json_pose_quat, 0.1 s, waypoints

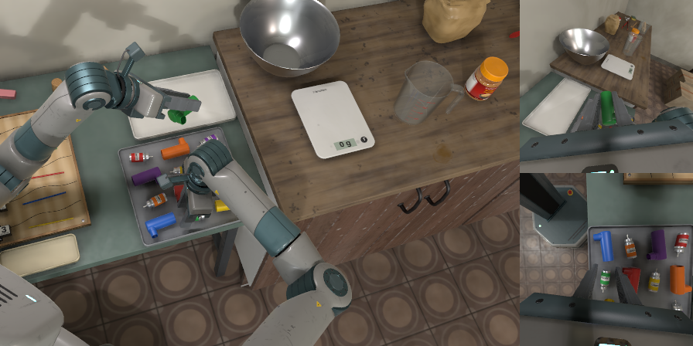R 537 1 40, -11 14 -98, 81 58 0, 41. L 679 76 274, 63 -46 -63, -31 -89 34, 27. Camera 59 -231 1274, 47 9 -88, 43 -89 14
{"right": {"position": [0.537, 0.001, 0.040], "rotation": [0.080, -0.455, -0.886, -0.039], "gripper": 0.041}, "left": {"position": [0.679, 0.076, 0.274], "rotation": [0.224, 0.898, -0.078, 0.370], "gripper": 0.027}}

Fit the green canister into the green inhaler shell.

{"right": {"position": [0.536, 0.003, 0.022], "rotation": [0.079, -0.460, -0.883, -0.043]}, "left": {"position": [0.679, 0.076, 0.275], "rotation": [0.225, 0.898, -0.083, 0.368], "gripper": 0.000}}
